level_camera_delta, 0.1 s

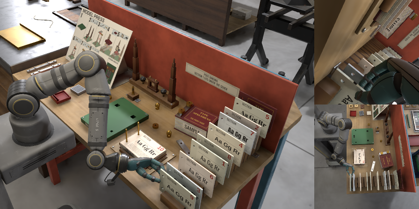R 29 817 688, 76 17 -63, 63 0 77, 10, tips 13 28 105, 18 50 105, 4 50 105. Base. Camera 1765, 2 60 80, 100 -3 0

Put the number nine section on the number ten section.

R503500497500500500499t500500499i500500500m500500500 B500500500
